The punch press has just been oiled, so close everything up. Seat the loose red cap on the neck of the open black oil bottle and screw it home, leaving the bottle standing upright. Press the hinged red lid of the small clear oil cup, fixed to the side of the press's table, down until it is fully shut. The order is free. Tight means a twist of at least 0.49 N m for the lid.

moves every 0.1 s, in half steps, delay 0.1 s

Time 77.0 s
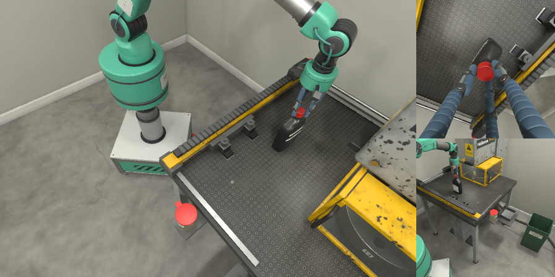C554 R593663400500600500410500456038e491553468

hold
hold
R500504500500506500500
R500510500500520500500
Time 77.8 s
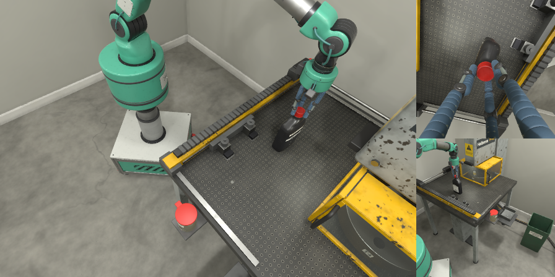C554 R592663400501600500401501487038e490553468

R498538502500574502500
R496542503500576502500
R496544503502576502500
R496546503502574502500
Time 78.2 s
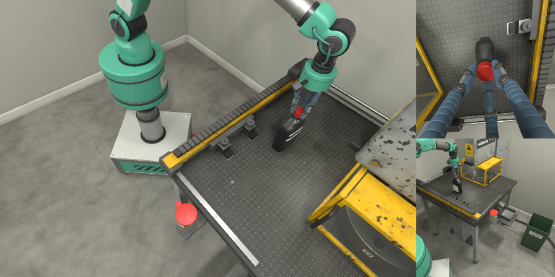C554 R592663400501600499405501532037e490552468

R494548503502574502500
R494548503502576502500
R494550503504576501500
R494550503504576501500
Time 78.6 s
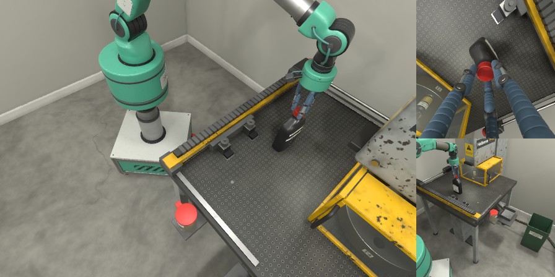C554 R592663400501600499434502575037e490552468

R494548503504576501500
R494548503504576501500
R494550503504574501500
R494548503504574501500
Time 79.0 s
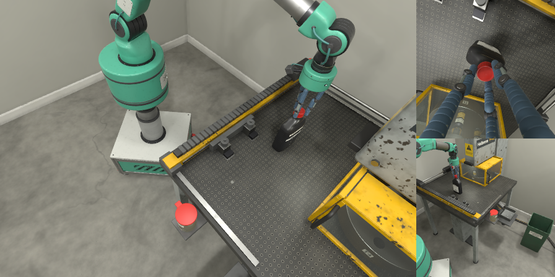C554 R592663400501600498487502599037e490552468

R494550503504576501500
R494548503504576501500
R494548503504574501500
R494550503504576499500
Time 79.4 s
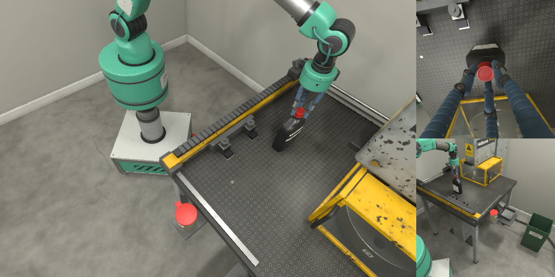C554 R592663400500600499539501592037e491552468

R494550503504576499500
R494548503504576501500
R494548503502574502500
R494550503502574502500
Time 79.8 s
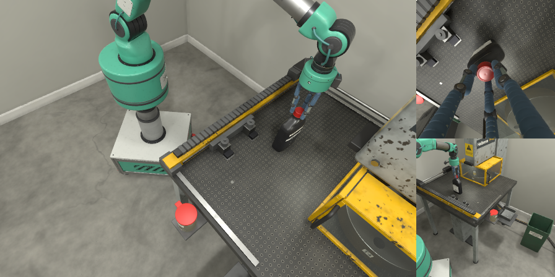C554 R592663400501600499580500560037e490552468

R494548503502576502500
R494550503502576502500
R494548503502576500500
R494550503502574500500
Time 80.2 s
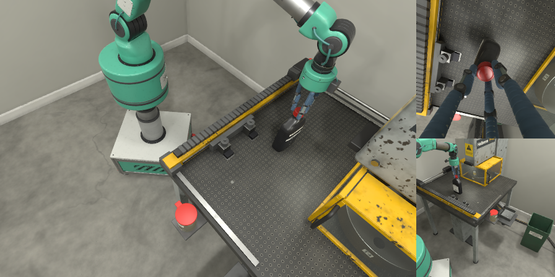C554 R592664400501600499599500512038e491553468

R494550503502574502500
R494548503502576502500
R494548503502572502500
R494550503502566502500
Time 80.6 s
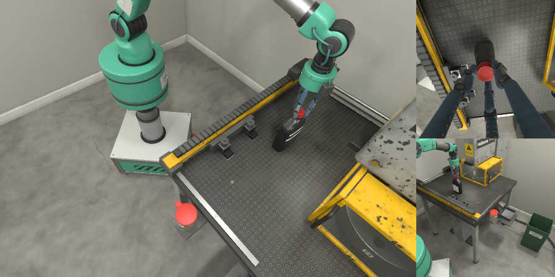C554 R592664400501600499594499466037e490552468

R494550503502560502500
R494548503502554502500
R494548503502550502500
R494550503502546502500
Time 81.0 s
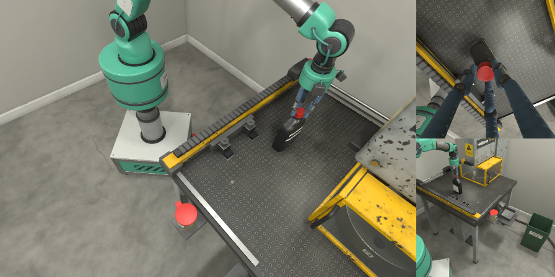C554 R593664400501600499574498432038e490552468

R494550503502542502500
R494548503502542502500
R496546503503542504500
R496546503503542504500
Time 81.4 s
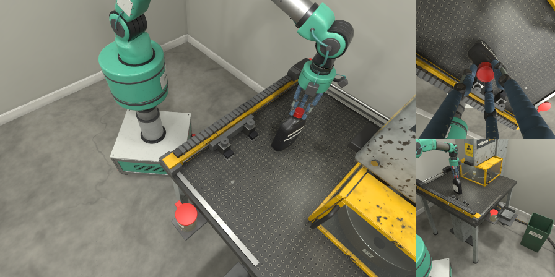C554 R592664400501600499552499414038e490552468

R496546503502542502500
R496548503502540502500
R496548503502532502500
hold
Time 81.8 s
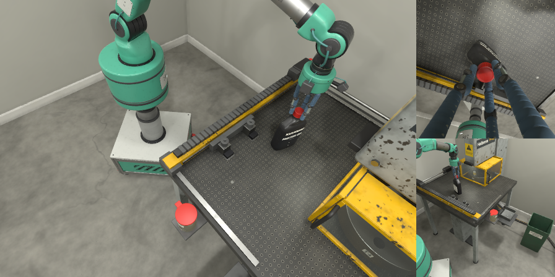C554 R592665400501600499526499404037e490553468

hold
hold
R498536502
R498524502502500502500
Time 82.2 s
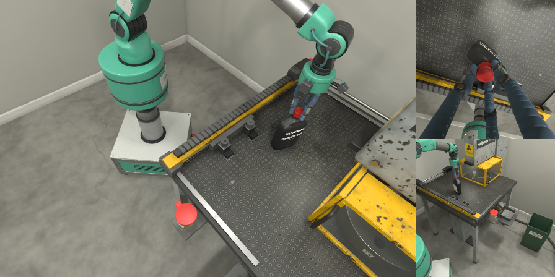C554 R592665400501600499525499403037e490553468

R498512500
R500502500500500502518
R500500500
hold
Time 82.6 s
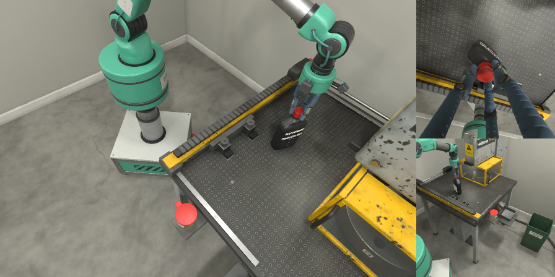C554 R592665400500600500525499403041e490553468

hold
hold
hold
R500494500500500500503
